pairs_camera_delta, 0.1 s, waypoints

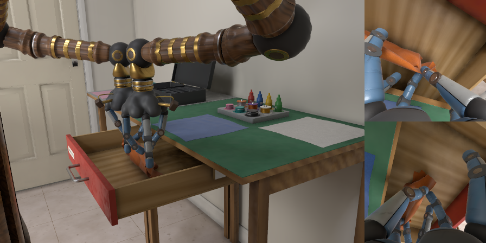R -105 82 965, 4 97 26, -99 8 -14, 0, tips 0 -2 177, 116 0 177, 0 16 177, -116 0 177. L -189 57 1110, 4 96 26, -99 8 -14, 0, tips 0 -3 178, 116 0 177, 0 -22 177, -116 0 177. Base. Camera 1134, -3 -97 -26

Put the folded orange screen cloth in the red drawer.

R: position x=-19 y=+26 z=-4 rotation rx=+0.1 ry=+0.8 rz=+0.3 thumb thumb_x=+0 thumb_y=+6 thumb_z=-3 middle middle_x=+0 middle_y=-8 middle_z=-4 ring ring_x=+0 ring_y=+0 ring_z=+0 | L: position x=-17 y=+23 z=-4 rotation rx=-0.2 ry=+0.4 rz=+0.1 thumb thumb_x=+0 thumb_y=-4 thumb_z=-2 index index_x=+1 index_y=+0 index_z=+0 middle middle_x=+0 middle_y=+7 middle_z=-3 ring ring_x=+0 ring_y=+0 ring_z=+0 | base forward=+0 left=+0 turn_left=+0.0
